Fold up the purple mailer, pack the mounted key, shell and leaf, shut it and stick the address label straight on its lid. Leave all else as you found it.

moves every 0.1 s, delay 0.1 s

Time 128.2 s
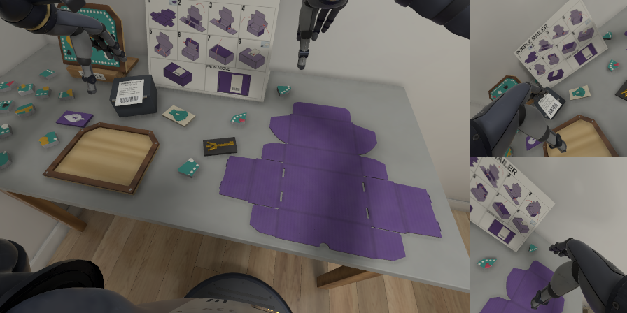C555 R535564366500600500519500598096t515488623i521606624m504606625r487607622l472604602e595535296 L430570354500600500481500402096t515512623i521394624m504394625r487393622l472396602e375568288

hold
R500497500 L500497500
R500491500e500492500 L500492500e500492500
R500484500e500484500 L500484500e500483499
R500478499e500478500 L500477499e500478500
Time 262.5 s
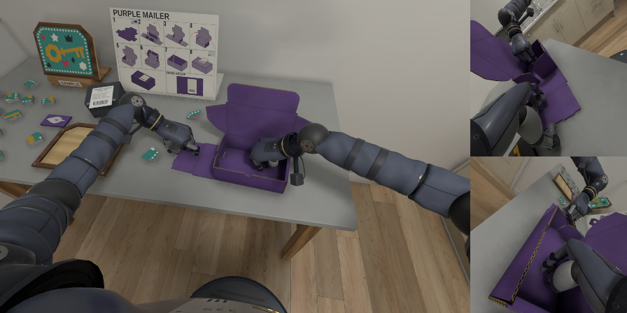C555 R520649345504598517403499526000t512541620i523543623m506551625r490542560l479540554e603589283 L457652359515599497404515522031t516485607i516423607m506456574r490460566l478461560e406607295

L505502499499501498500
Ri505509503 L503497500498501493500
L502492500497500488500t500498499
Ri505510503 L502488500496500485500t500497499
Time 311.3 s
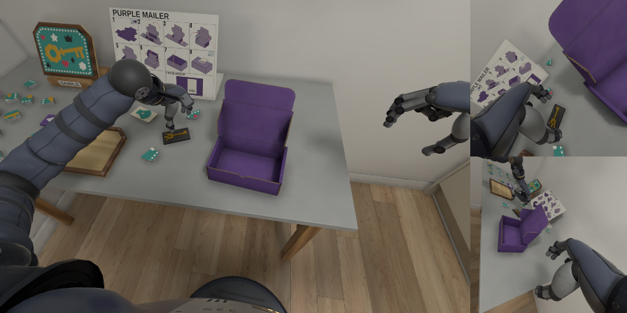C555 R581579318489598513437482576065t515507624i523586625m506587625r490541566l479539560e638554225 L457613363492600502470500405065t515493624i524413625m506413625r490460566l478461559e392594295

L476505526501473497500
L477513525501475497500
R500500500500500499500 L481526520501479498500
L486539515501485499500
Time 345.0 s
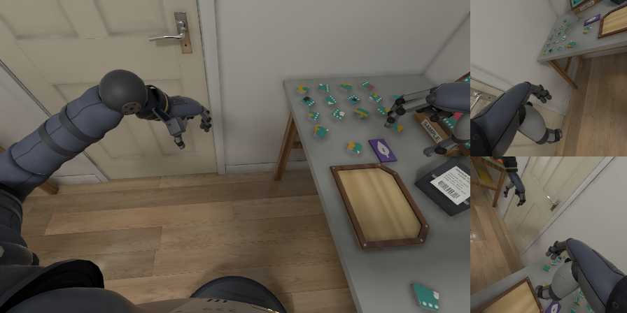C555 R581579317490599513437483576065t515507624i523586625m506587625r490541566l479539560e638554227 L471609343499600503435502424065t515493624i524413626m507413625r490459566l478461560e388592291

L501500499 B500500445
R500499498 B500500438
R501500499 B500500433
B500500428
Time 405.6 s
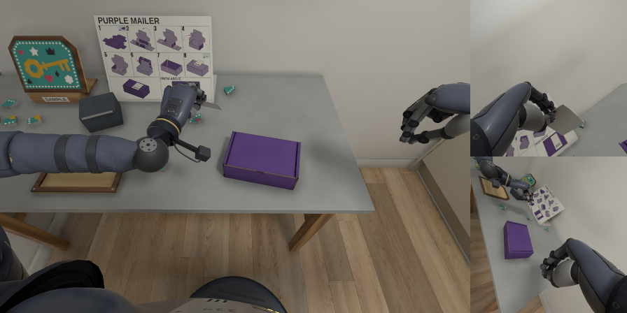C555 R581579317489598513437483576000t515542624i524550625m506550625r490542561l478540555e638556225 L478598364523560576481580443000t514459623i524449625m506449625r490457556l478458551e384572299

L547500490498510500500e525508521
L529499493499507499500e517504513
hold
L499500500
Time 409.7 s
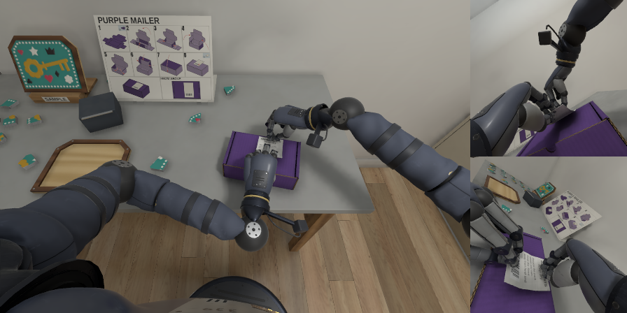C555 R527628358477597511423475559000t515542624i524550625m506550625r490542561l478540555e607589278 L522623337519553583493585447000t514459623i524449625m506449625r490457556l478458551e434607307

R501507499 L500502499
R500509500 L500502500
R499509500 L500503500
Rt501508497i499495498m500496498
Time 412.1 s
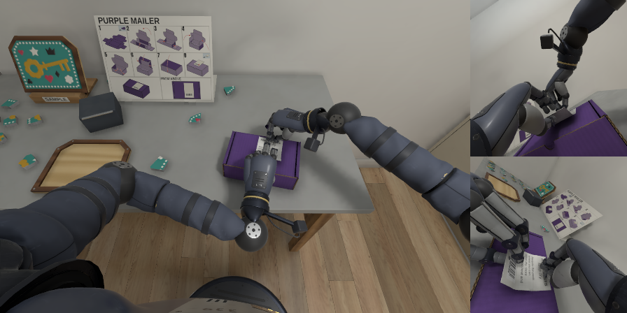C555 R527631359476596512423474559000t516546621i525551626m505546622r490542559l478541553e606591278 L522624337519553583493585448014t514469624i524440625m506439625r490459557l478459552e434608307

Rt499496501r500500501l500500501 Lt502507500r500500503l500499504
Lt502503500r500500502l501501504
Lr500500502l501501504
Ri500501500 Lt502498500r500500502
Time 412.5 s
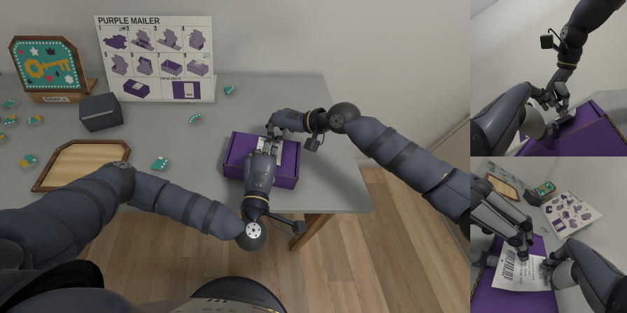C555 R527631359476596512423474559000t516545620i525550626m504545622r490542560l478540554e606591278 L522624337519553583493585448030t514480624i524435625m506434625r490460562l478460557e434608307

Lt502497501r500500502
Lt502496501r500500502
Rt499496501 Lr500500502
R499505494m499506504 Lt502497500
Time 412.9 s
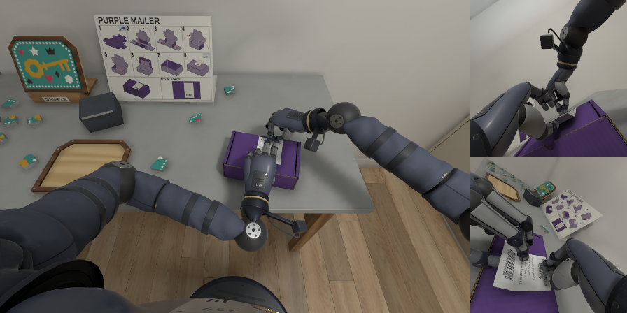C555 R527631359476596512423474559000t516544620i525550625m504545622r490542560l478540555e606591278 L522624337519553583493585448028t515477624i524435625m506434625r490460565l479461559e434608307

R497505486 Lt502497500
R496505479i501502501
R496506476 Lt501498500
R496506480
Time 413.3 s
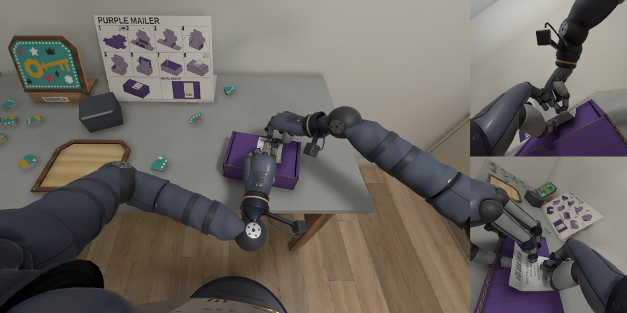C555 R526631353476596513423473559000t514542621i525549625m504550624r490542560l478540555e609592274 L522625337519553583493585448024t515474625i524435625m506434625r490460566l479461559e434608307

Rt501504498i500499500m500498500
Rt503518492i497492496m500491495 Lt499499500
Rt505529485i495485493m500485491r500500499l500500499
Ri495486493m501485491r500501497l500501498 Lt499499500
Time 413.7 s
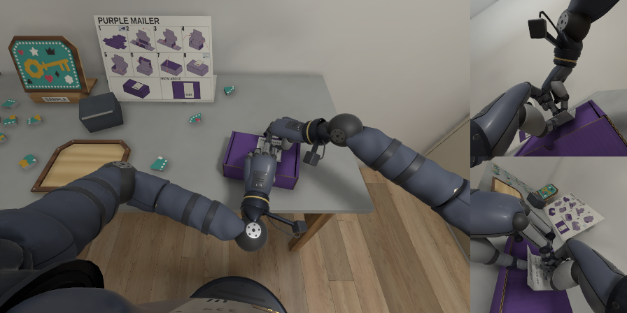C555 R525631350476596513423473558000t515545620i525549625m503550625r490542560l478540555e610592273 L522624337519553583493585448023t516473625i524435625m506434625r490460566l479461559e434608307

Rt505523488i497484492 L500500498
Rr500501497l501501498 L499500493e498507493
Rt504525487l500501498 L497500489e496510489
Rt503525487i499480490m497488493 L497500488e496510489
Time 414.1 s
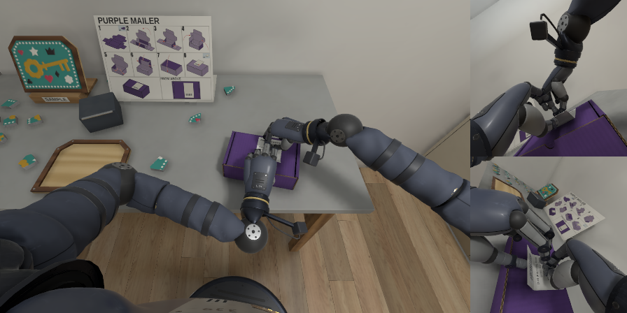C555 R525631350476596512423474559000t516548620i520553626m507547623r490543557l478541552e610592273 L522625336519553583493585447022t515472625i524435625m506434625r490460566l479461559e434609306

Rt502521489i499482492m497490495r499501498l500501498 L497500489e497509490
Rt501513493i500487495m497494497r499501498l500501498 L497500489e497509490
Rt499505497i502491497m497498499r500501498 L498500492e498507492
Rt499496500i505494499m498502502r500501498l500501498
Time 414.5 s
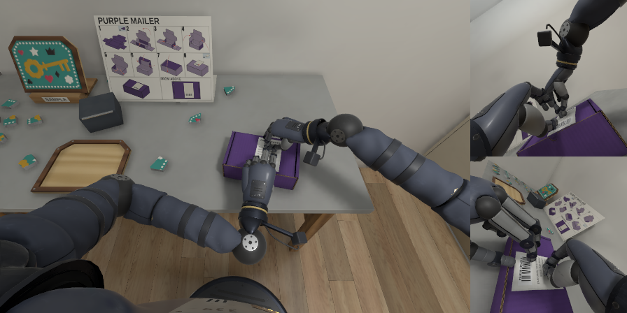C555 R525631350476596512423474559000t516548620i519555626m506547623r490543555l478542550e610592273 L520624331519553583493585447022t515472625i524435625m506434625r490460566l479461559e432613302

Rt499491502i501499500m501504503r500501500l500499500 L500500500
Rr500499503l501498503
Rr500498504l501498504
R500504499r500498504l501499504 L491495500499500500500e489502495
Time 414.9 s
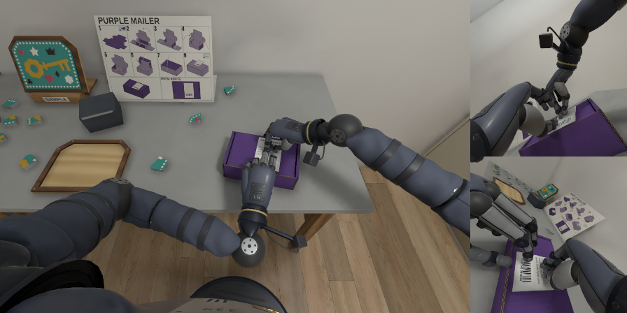C555 R525631350476596512423474559000t516545620i525552626m505546623r490544555l478542550e610592273 L520624330519553583493585448022t515472625i524435625m506434625r490460566l479461559e432614301

R501502499r500499503l501499503 L474484500e470499492
R501502494 L462478504497502501500e456487498
R498502486 L458480513493504503500e449474505
R496503480i499499500 L458483521490505504500e446464506
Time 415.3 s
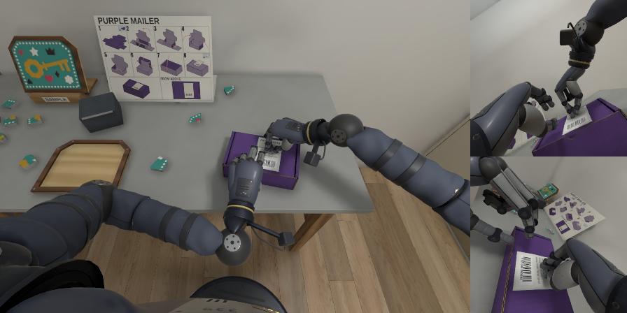C555 R525631349476596512423474559000t516544620i525552626m505548624r490542559l479540554e610592273 L510619330519555581491583445022t515472625i524435625m506434625r490460566l479461559e421612299

R496503478t499504499i498496499m500498500r500499501l500500501 L460485524489506505500e444457502
R496503478t501512496i497492497m500494497 L461487526488507505500e445451497
R495503478t501513496i498492497m500493497 L460488527488507505500e449448491
R496503482t500504499i499497499m500498499r500501497l501501498 L460488528488507505500e452446485
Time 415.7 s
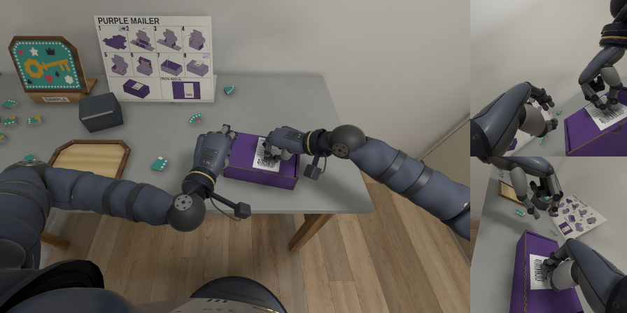C555 R523631339476596512423474559000t514544621i523549625m504549625r490541561l478540555e614593267 L490612341522571567479570432022t515472625i524435625m506434625r490460566l479461559e391588298

R499504490t500498501i501502501m501501501r500501497 L461489528487507505500e458448480
Rr500501498l500501498 L470491521490505504500e472462482
R500504498t500498500r500500501l500500501 L486495510
R504495499
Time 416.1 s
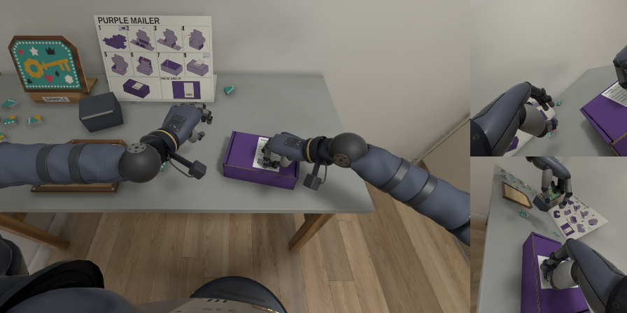C555 R523631336476596512423474559000t514542622i524550626m505549625r490542558l479541553e615593266 L477608350522581554469558425022t515472625i524435625m506434625r490460566l479461559e379572292

R512479499499501500500 L500501500
R524470502501503500500r500500501
R537476504501504499500i499499500
R545482506501505499500
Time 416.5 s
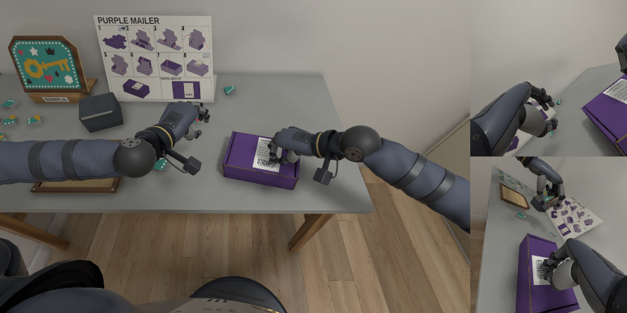C555 R528624336477596513425474560000t515542621i524550626m505550626r490542560l478541554e618589264 L476608351522582553468558425022t515472625i524435625m506434625r490460566l479461559e378572291

R546485508501506499500t499500501
R546485508501505499500t499501501
R546485508501505499500
R545485507501506499500m500499499 L500500500
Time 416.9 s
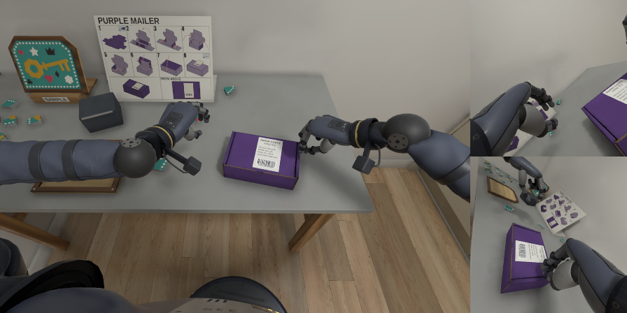C555 R548617339479596516429474566000t514542622i524550626m505550626r490542560l478541554e626581256 L476608351522582553468558425022t515472625i524435625m506434625r490460566l479461559e378572291

R545485507501506499500e512483483
R535488505501504499500i499498499l500499501
R516495502
R503499501
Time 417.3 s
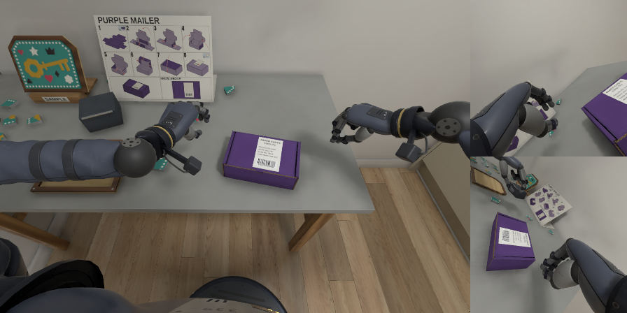C555 R567610342482596520434473570000t514542622i524550626m505550625r490542560l478541554e631574248 L476608351522582553468558425022t515472625i524435625m506434625r490460566l479461559e378572292

Rl501500500
hold
hold
hold
L500500499
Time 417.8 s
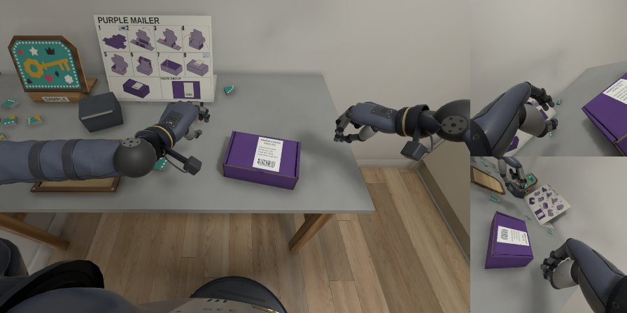C555 R567610343482596519434474571000t514542622i523550625m505550625r490542560l479540555e631574248 L476608351522582553468558425022t515472625i524435625m506434625r490460566l479461559e378572292

hold
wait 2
R504495497t499496501i501503501m500504501r500499501 L496495499t500509500i500491501m500492501
R508490494t498476504i504523504m501524505r500500502l500500502 L491489498t500517500i500482501m500483501
R509487493t498453502i503545501m501542503r499500503l500500503 L489486497t500524500i500476500m500476500
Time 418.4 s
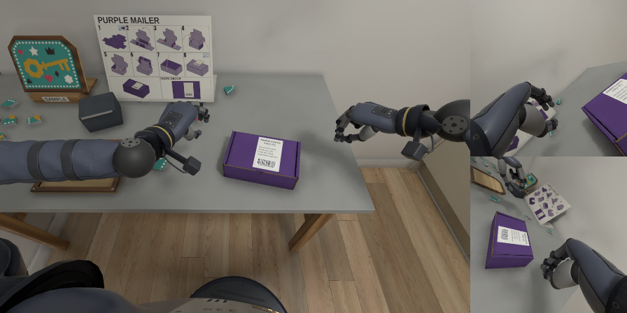C555 R568609342482597519434474571000t514542622i523551626m505551626r490541560l479540555e632574247 L475607350522582553468557425025t515473625i524433625m506433625r490460566l479461559e377571291

R508486493t501454500i500548498m501549499r499501503 L489486497t500527500i500474500m500474500
R509487494t502467497r500500502 L489487498t500522499i500476498m500475499
R509488494t502484497i497516496m500518496r500500502l500500501 L489488499t500517498i500484498
R508487494 L490488498
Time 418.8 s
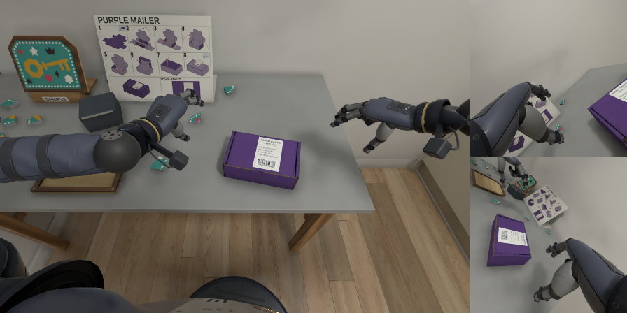C555 R572604339482596520434474571091t514494624i525600626m506600627r490542564l479540558e634571244 L470601349522582553468558425087t515504625i524402626m506402626r490460566l479461559e373566286

R508487494r500499501l500499501 L491488497
R505493496r500499501 L494493499
Rt501500500 L498498500
Rl501500501
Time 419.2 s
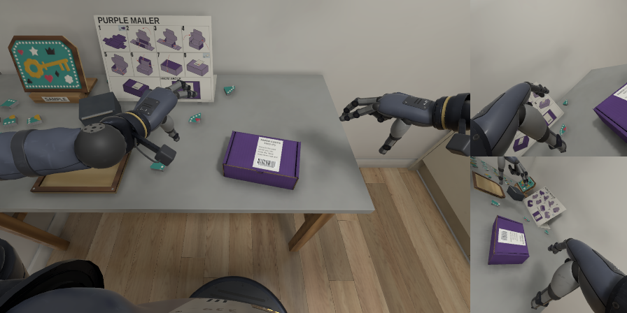C555 R575599337482596520434474571096t514488623i523604625m506607626r490541565l478539559e635568241 L466597349522582553468558425096t515512623i524394624m506394625r490460566l479461559e370562282

R500500501
hold
hold
hold
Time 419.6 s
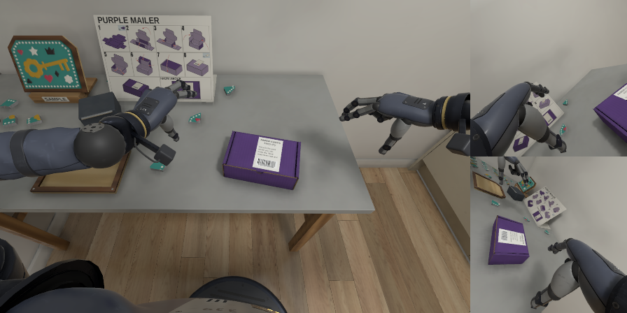C555 R575599337482596519434474571096t515488623i523604625m506607625r490541566l479539560e635568241 L466597349522582553468558425096t515512623i524394624m506394625r490460566l479461559e370562281

hold
hold
hold
hold
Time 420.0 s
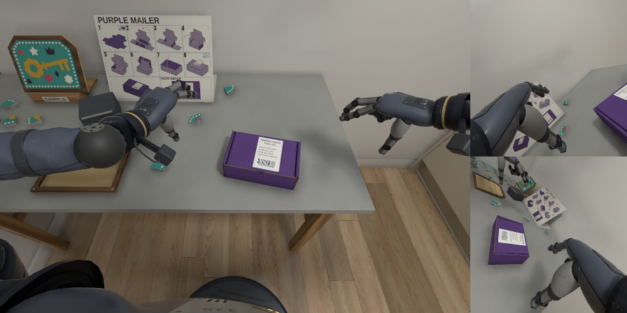C555 R575599337482596519434474571096t515488623i523604625m506607625r490541566l479539560e635568241 L466597349522582553468558425096t515512623i524394624m506394625r490460566l479461559e370562282

hold
hold
hold
